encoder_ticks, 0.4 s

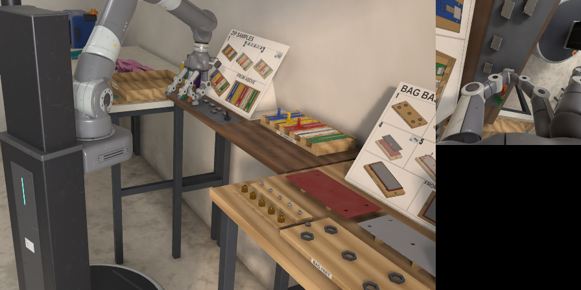R joints -23 34 -20 85 -11 82 159, 629 99 888, -10 0 -99, -99 2 10, 0, tips 0 -12 176, 30 125 157, 0 10 179, -30 125 157. Torso joints 620. Camera -727 -1152 1406, 72 59 -37, 65 -76 5
1785,2430,1824,3021,1922,2978,3852,0,0,-12,176,30,125,157,0,10,179,-30,125,157,620

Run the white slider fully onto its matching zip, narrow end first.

1786,2431,1824,3021,1922,2978,3852,0,0,8,164,30,112,167,0,-25,158,-30,112,167,620
